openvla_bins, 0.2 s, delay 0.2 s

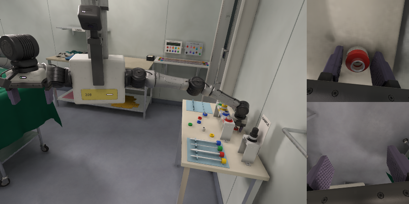R -413 -10 604, -7 90 43, -98 2 -20, 94. L 568 181 1212, 0 82 57, 91 23 -34, 50. Base. Camera 1464, 7 -90 -43

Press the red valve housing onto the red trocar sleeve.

128 128 128 128 128 128 255 128 128 128 128 128 128 29 128 128 128
